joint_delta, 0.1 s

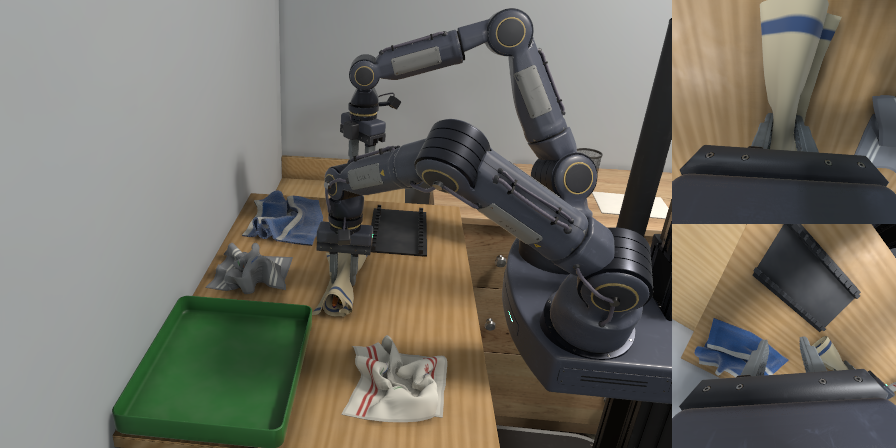R joints -17 29 -21 80 -11 72 -42, 517 -245 171, 0 0 -100, -70 72 0, 44. L joints -9 58 23 79 -44 63 -41, 525 9 15, 0 0 -100, 100 -1 0, 28. Torso joints 485. Base. Camera 418 1105 706, 10 -88 -46, -99 -13 2

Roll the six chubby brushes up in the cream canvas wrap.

R500500500500500500500500 L499500499500499499501496 B500500500
